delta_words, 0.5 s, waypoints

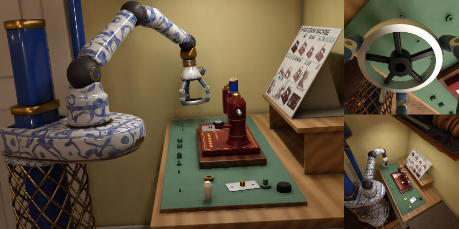R 68 362 1787, 4 100 -7, 31 -8 -95, 109, tips 0 -64 147, 53 31 147, -55 31 146. Base. Camera 482, -2 23 97, 100 7 0

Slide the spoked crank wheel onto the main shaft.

R up 3 near 3 tipaway 0 close 15t500530498i463479493m539477493 B544404502
